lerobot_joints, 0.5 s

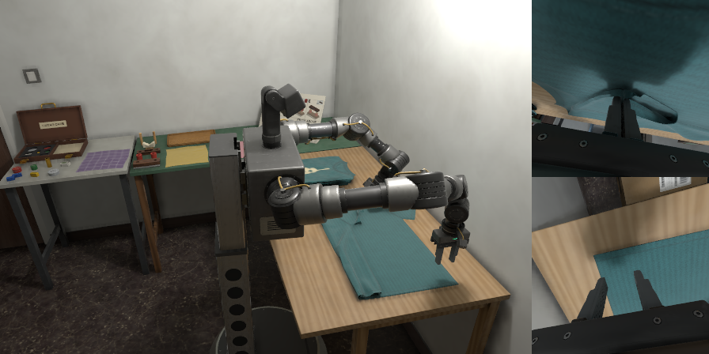R joints 105 18 -126 76 -63 21 54, 617 -223 107, 0 0 -100, -100 -9 0, 42. L joints 92 14 -139 63 -77 55 -47, 474 272 31, -64 -7 -76, 10 -99 0, 2. Torso joints 693. Base. Camera -64 -1235 1044, 6 87 -48, 100 -9 -4
{"right_j1.pos": 105.0, "right_j2.pos": 17.7, "right_j3.pos": -125.7, "right_j4.pos": 76.2, "right_j5.pos": -62.9, "right_j6.pos": 21.0, "right_j7.pos": 53.8, "right_grip.pos": 38, "left_j1.pos": 92.4, "left_j2.pos": 13.9, "left_j3.pos": -138.6, "left_j4.pos": 63.2, "left_j5.pos": -76.6, "left_j6.pos": 54.9, "left_j7.pos": -46.9, "left_grip.pos": 2, "t1.pos": 693.2, "forward.pos": 0.0, "left.pos": 0.0, "turn_left.pos": 0.0}

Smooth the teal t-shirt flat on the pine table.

{"right_j1.pos": 104.8, "right_j2.pos": 17.7, "right_j3.pos": -125.7, "right_j4.pos": 76.2, "right_j5.pos": -62.8, "right_j6.pos": 20.9, "right_j7.pos": 53.8, "right_grip.pos": 38, "left_j1.pos": 97.8, "left_j2.pos": 22.9, "left_j3.pos": -129.0, "left_j4.pos": 81.0, "left_j5.pos": -76.0, "left_j6.pos": 44.8, "left_j7.pos": -35.0, "left_grip.pos": 2, "t1.pos": 694.6, "forward.pos": 0.2, "left.pos": 0.0, "turn_left.pos": 0.0}
